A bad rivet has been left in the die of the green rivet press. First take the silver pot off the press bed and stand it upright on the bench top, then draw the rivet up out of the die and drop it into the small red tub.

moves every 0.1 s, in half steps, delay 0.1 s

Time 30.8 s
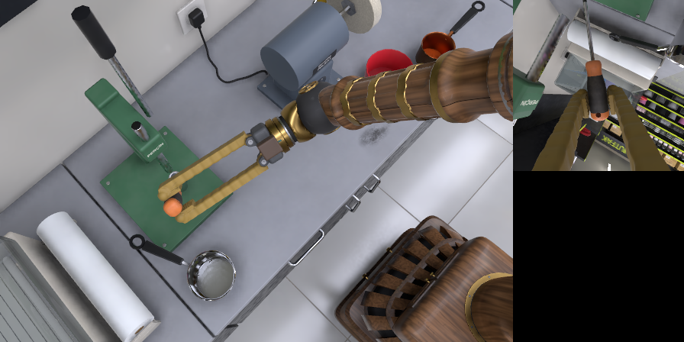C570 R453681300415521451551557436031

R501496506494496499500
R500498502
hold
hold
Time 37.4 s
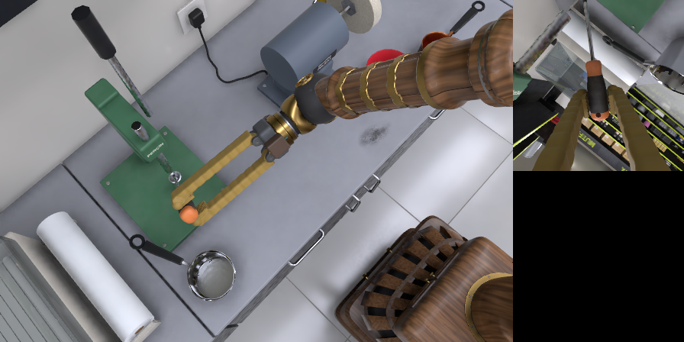C570 R459687298421523443553573457031

hold
hold
hold
R498500500
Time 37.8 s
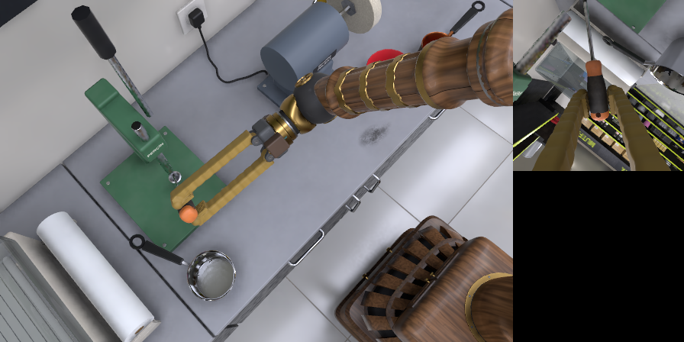C570 R458687298422523443553573457031

hold
hold
hold
R505492493
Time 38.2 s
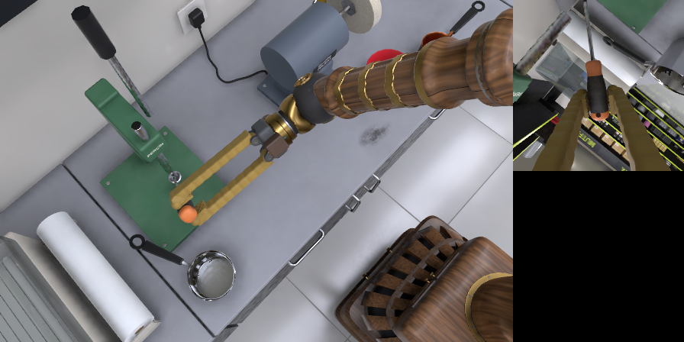C570 R458687298422523443553573457031

R510484484
R517472477502502498500
R525464474501502496500
R536480485506506485500
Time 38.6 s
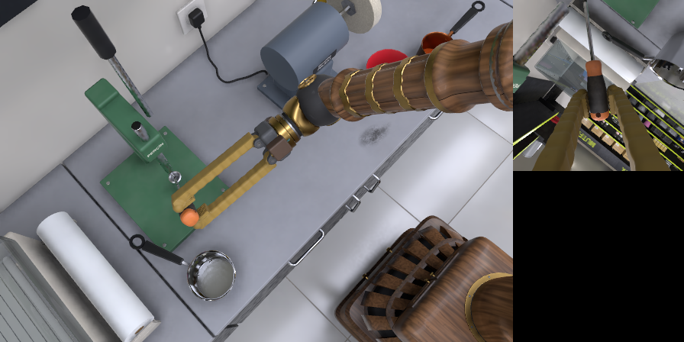C570 R460685296421523443553573456031

R544504500509508475500
R546518512512512468500
R545524516511512466500
R545524518511512466500
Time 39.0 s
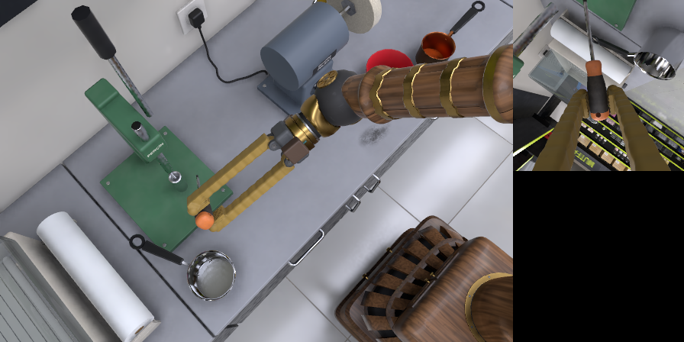C570 R469683295423539449561566456031

R545524518511512466500
R545524518513514466500
R545526518514514468500
R545526520512512468500
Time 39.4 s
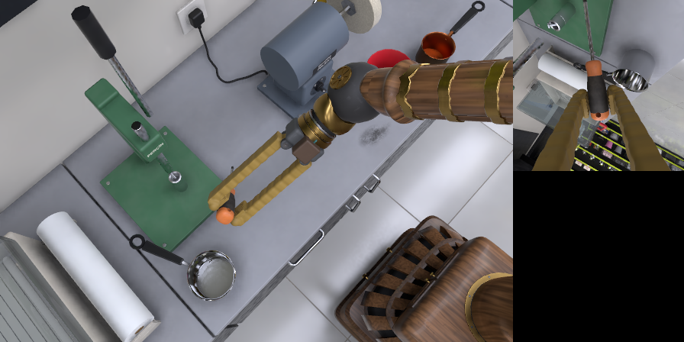C570 R479689299431560460572553454031

R544528522511512466500
R542532524511512466500
R540534525511514466500
R538536527511514466500
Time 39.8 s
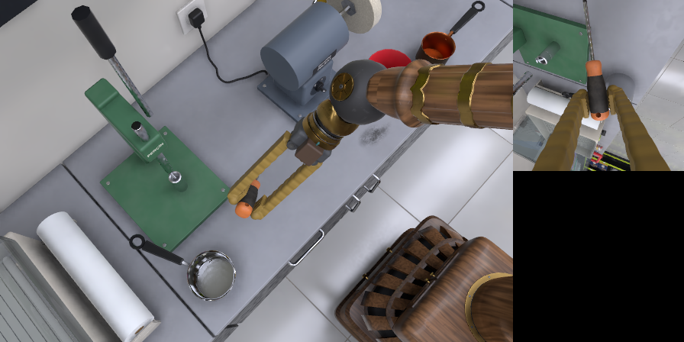C570 R488695303444578472578539451031

R537540531513512466500
R537544533511512466500
R535546535512512468500
R532550538512512468500
